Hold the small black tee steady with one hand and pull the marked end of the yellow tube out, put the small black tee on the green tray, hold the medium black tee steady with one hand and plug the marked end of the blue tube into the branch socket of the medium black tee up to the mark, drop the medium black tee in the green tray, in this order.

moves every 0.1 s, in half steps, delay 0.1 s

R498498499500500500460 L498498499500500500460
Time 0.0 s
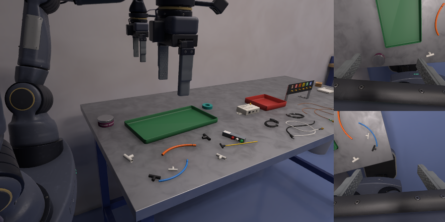C522 R502528361500600500533500405110e444479309 L473532467500600500533500405110e397481451

R500500500500500500460 L503504495501500498460
R501504503500502500460 L514512490501500496460
R504508505501504503500 L532524480503502492500
R506512509501506506500 L552538472503504488460
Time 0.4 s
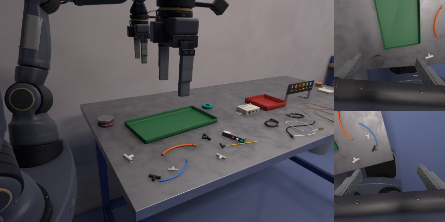C522 R503529362500600500532500405105e445480310 L475534466502600500533500405098e397481451

R511518512500508507460 L567550463503504485460
R515526517502510508460 L575556458504504483470
R517532521501514510460 L576558457505504482500
R521534523500514512466 L576558457505506482500
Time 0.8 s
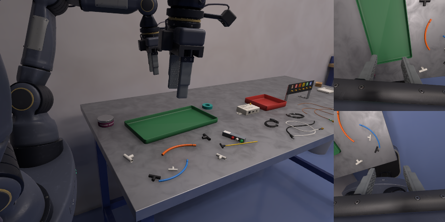C522 R506534365494600501525502403047e449480313 L490545458512599503530499404046e404482450

R521534526501514513500 L576556457505506482500
R521536526501516513500 L576556457505504482500
R521536526501516513500 L576556457503504481500
R521536526502516511500 L575556458503504481500
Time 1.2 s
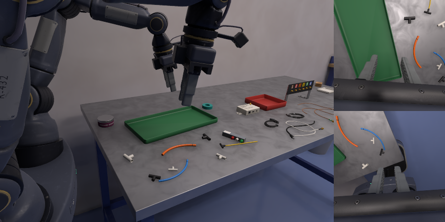C522 R511541370484599502514504401020e457483320 L507558449524597506526499404046e414484449

R520536528502516511500 L578556458505504482500
R521536526501516513500 L578556458505504482500
R523536527501516513500 L579556456506506480500
R522536529501516513500 L578556458505506482500
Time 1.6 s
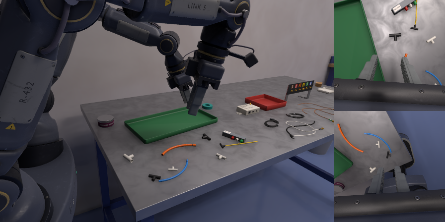C522 R516549376475597505502506400020e466487326 L523570441537593508523499403046e427488446

R520532525502514511500 L576554457503504481500
R519530522501514510500 L577556459503504481500
R516526520502512508500 L575554458505504482500
R511520517501508506500 L570548462505504482500
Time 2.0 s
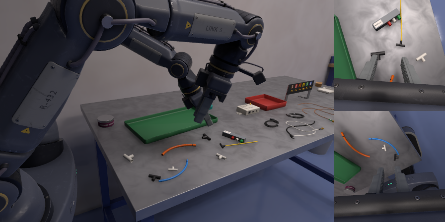C522 R521556382468594508491506401020e474493332 L540583432548587509519499402046e441495439

R507512512501506506500 L555538467504504483500
R503508507 L538526479502502489500
R502502504500502500500 L520512491
hold
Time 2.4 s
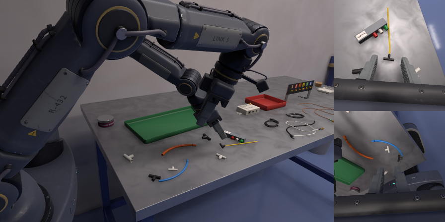C522 R522559384465593510487506401020e477496334 L551590426556582510517500402046e450502432

L498498499501500498500
L497498501
hold
R497500501
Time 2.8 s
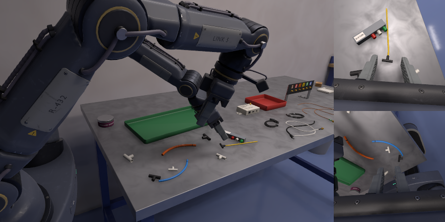C522 R523559384466593510486506401020e477496335 L551591426557582510517500402046e451503431

hold
L496498502
hold
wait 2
L500504500500502500500
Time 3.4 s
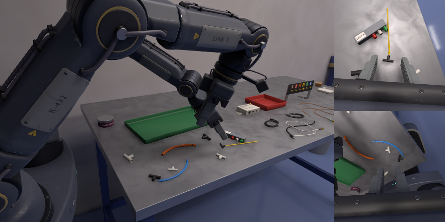C522 R522559384466593510486506401020e477496335 L551591426557582510517500402046e451503431

L503514502500504500500
L508532503500506500500
L509544504498508499500
L508540503498506499500
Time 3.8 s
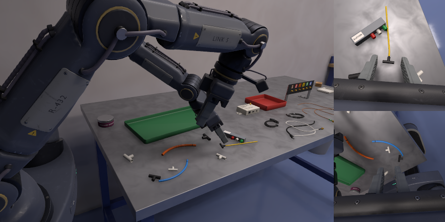C522 R522559384466593510486506401020e477496335 L553596426557582508514500401046e453505432

L503528502501504498500
L500516500
L500508500
L500502500
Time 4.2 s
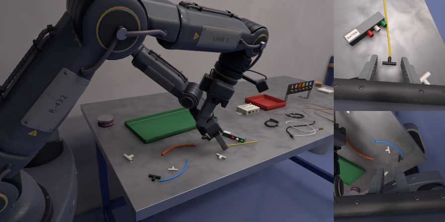C522 R522559384466593510486506401020e477496335 L554601427557582507512500401046e456509433

L497500501
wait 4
L497498501500500500460
L497498501500500500460
L498498499500500500460
hold
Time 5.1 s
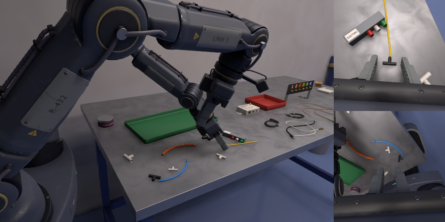C522 R522559384466593510486506401020e477496335 L554601427557582507512500401046e456509433

hold
L497500501500500500469
hold
hold
L497492501
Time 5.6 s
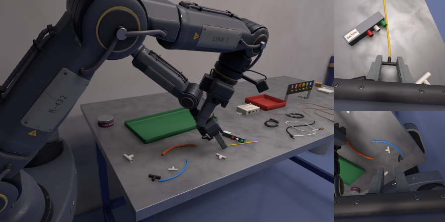C522 R522559384466593510486506401020e477496335 L554601427557582507512500401028e456509433

L497478501
L492454497500504500500
L480428490498508499500
R501502503501502503500 L457430479498520499500
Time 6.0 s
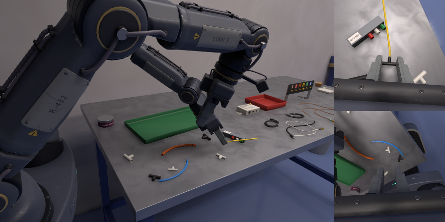C522 R523559384465593510486506401020e477496335 L553597427557582506510500401028e454507434

R506512509501506506500 L427458462500534500500
R518530524501514510500 L407482451500544500500
R530546539502520516500 L399494446499548502500
R540562548500526522500 L399498446499548502500
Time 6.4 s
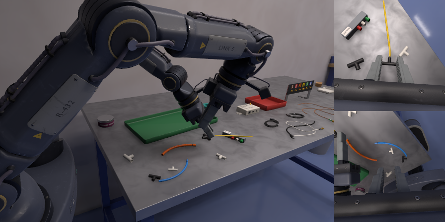C522 R524562386462592512481506402020e481500337 L540587420558581494489500401028e442497441

R545566551501530524500 L410500448500544500500
R534566551502528523500 L433500456500534500500
R513556546502522516500 L470500469499520502500
R494536534502514508500 L495500482499508502500
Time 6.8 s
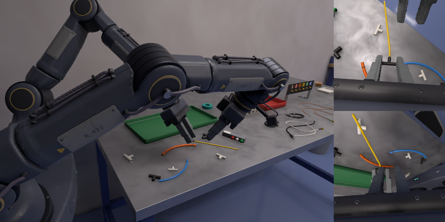C522 R533577398450584522460500408020e493519347 L521587408553581476458500409028e433494451

R487520520 L500500493
R486506507 L499498497
hold
hold
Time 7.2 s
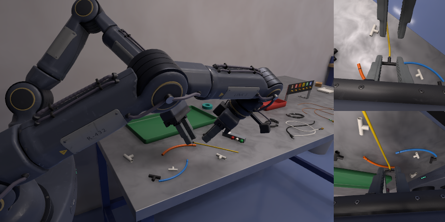C522 R532581402449582525456500410020e494522348 L522587407552582475456500410028e434495452

hold
hold
hold
R497498498 L499498497
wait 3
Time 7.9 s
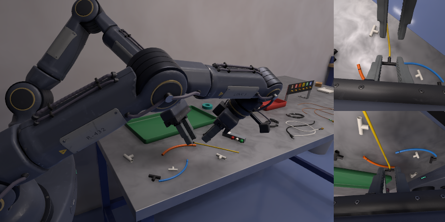C522 R531581402449582525456500410020e494522348 L522587407552582475456500410028e434495451

R494502501501500503500
R489508502504500505500
R484518506505500508500
R478524507505500510500
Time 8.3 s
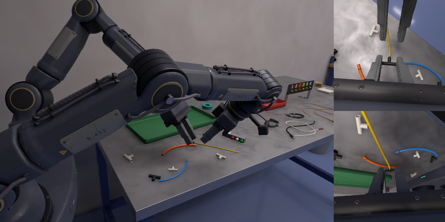C522 R530583403447581526456500410020e494522348 L522587407552582475456500410028e434495451

R477524509
R480520509502500504500
R484512506
R492508502
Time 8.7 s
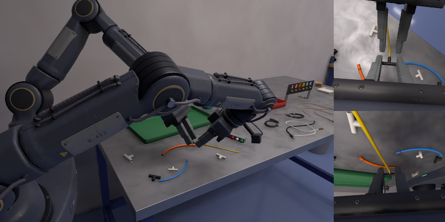C522 R526588404443577528456500410020e495523347 L522587407552582475456500410028e434495451

hold
R497500501
hold
hold
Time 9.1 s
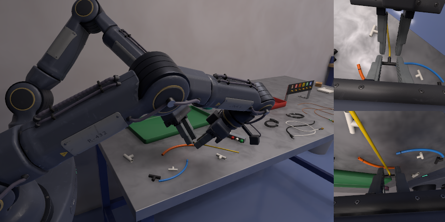C522 R526588405443577528456500410020e495523347 L522587407552582475456500410028e434495451

R498498499500500500480
hold
hold
hold
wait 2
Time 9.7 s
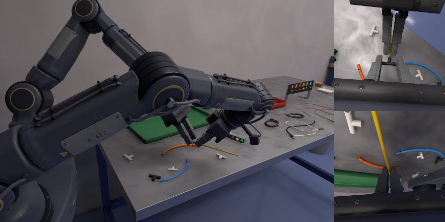C522 R526588405443577528456500410004e495523347 L522587407552582475456500410028e434495452

hold
R499500497
R503500495
R510500492
R517500489
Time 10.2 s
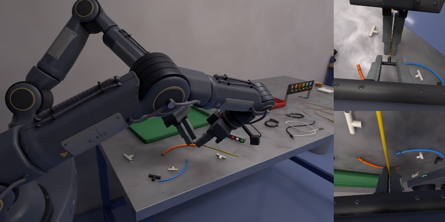C522 R526588404442577528457500410003e495524347 L522587407552582474456500410028e434495452

R523502486
R525502483 L491500503
R525504483
R523502486
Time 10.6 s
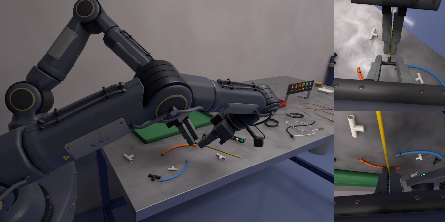C522 R528588404441576528458500409003e497527348 L524587406553580474456500410028e435495451

R512498493
hold
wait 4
R496498499
hold
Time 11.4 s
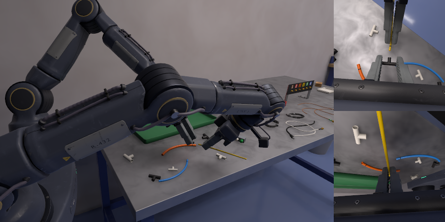C522 R531589402443577528456500410003e497528348 L522587407552582475456500410028e434495451

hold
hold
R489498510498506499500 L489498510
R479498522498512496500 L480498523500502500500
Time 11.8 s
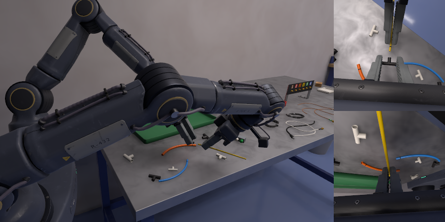C522 R531589402443577528456500410003e497528348 L522587407552582475456500410028e434495451

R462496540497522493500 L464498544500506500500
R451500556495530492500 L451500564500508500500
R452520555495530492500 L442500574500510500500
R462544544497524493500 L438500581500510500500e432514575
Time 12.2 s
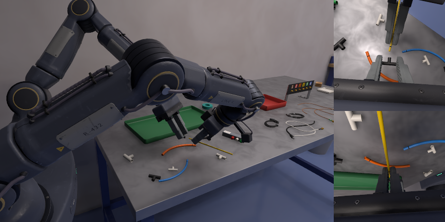C522 R523589412452580535441500419003e492518347 L514587417551582473453500412028e427494459

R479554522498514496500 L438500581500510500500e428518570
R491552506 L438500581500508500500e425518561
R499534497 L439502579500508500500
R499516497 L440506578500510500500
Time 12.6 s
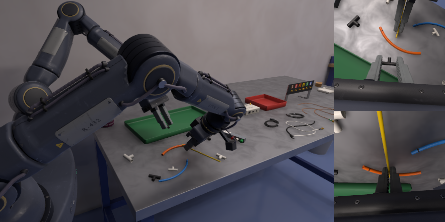C522 R519599416457582537434500424003e491516349 L502587433549582470447500415028e411497473

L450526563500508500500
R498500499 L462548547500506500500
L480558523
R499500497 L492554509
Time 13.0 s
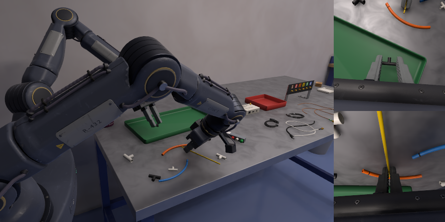C522 R519601416457582537434500424003e491517349 L491594447547581466442500418028e400502482

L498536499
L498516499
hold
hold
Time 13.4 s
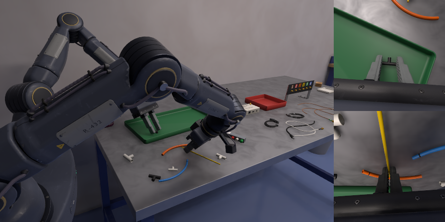C522 R519602416457582537435500424003e491517349 L491600447548581466442500418028e402506485

hold
hold
hold
R501498498
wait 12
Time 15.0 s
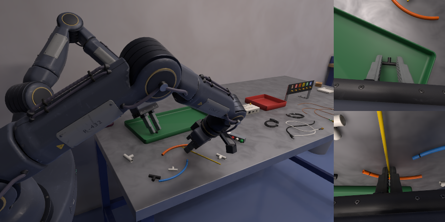C522 R519602416457582537435500424003e491517349 L491600448548581466442500419028e402506485

L498498499500500500500
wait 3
R499498497500500500513 L499498497500500500514
hold
hold
R497500498
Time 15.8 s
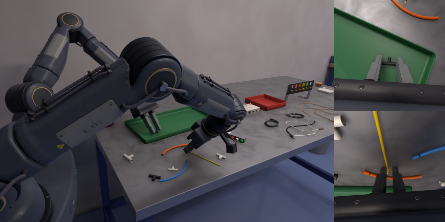C522 R520601416457582537435500424016e491517349 L491600447548581466442500419030e402506485

hold
hold
R498494499 L498494499
R498486499 L498482499502500501500
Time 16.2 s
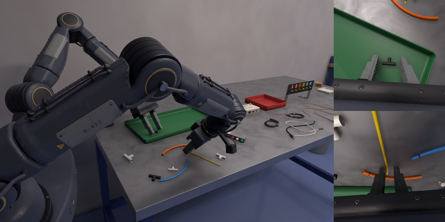C522 R519602416457582537435500424016e491517349 L491600447548581466442500419042e402506485

R499474497 L502462494502502501500
R498456496 L510440478500512500500
R490444486500496500500 L521436457500526500500
R471448467500488500500 L531462434500540500500
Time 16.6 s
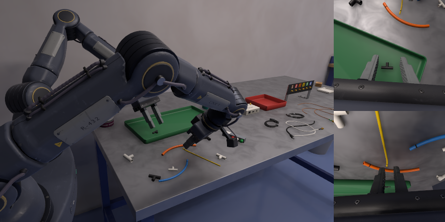C522 R519595416457582537435500424016e490515348 L493591445545582464437500422042e401504483

R456464450500480500500 L539490418500548500500
R445484438500476500500 L544504411500552500500
R441500433500474500500 L543506416500552500500
R441506430502472501500 L541504415501552498500
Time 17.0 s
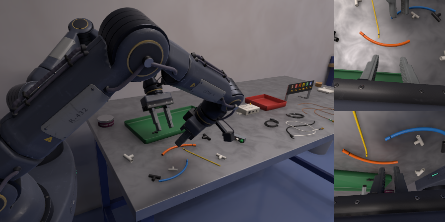C522 R510589405452582531446500416016e485506342 L501589428529582450414500449042e414511485

R442506431500474500500 L541504415501550498500
R439506429499474502500 L542504413500552500500
R441506433499474502500 L542504418500552500500
R450506441500476500500 L539504425501548498500
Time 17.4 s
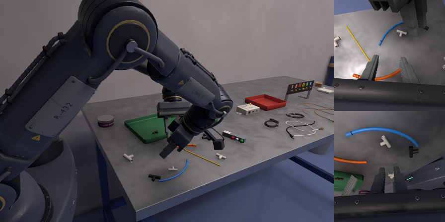C522 R498590390447582521463500407016e481500334 L511590410508582443401500485042e436523481

R458504451500480500500 L534504434501542498500
R471502467499486502500 L522504452500530500500
R483502482 L511502472500518500500
R491500492 L504500491
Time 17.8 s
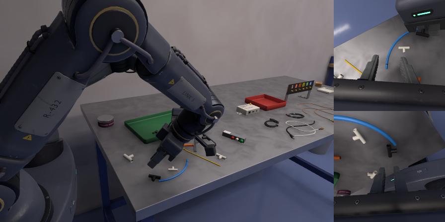C522 R490591381444582514475500403016e478496329 L517591398492582443401500513042e452532469

L499498497
hold
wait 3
R499500502
hold
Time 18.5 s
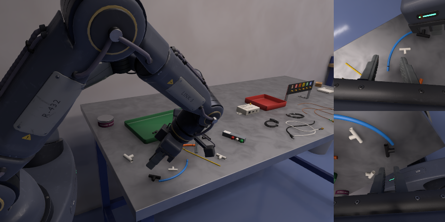C522 R490591381444582514475500403016e478496329 L518591397492582443401500514042e454532467

hold
R497498501
hold
L498498499500500500480
L498504499
L498512496
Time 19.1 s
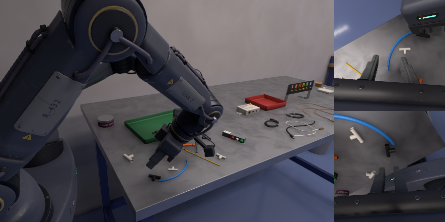C522 R490592381444582514475500403016e478496329 L518591398492582443401500514042e454532468

L497528493
L497540491e508528503
L497538493
L498528496
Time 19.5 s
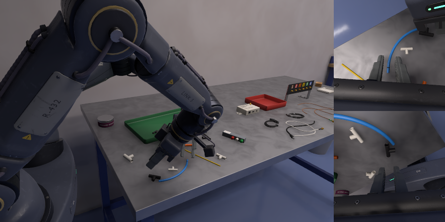C522 R490592381444582514475500403016e478496329 L518597396492582443401500514022e455536468

L498518499
L498510499
hold
hold
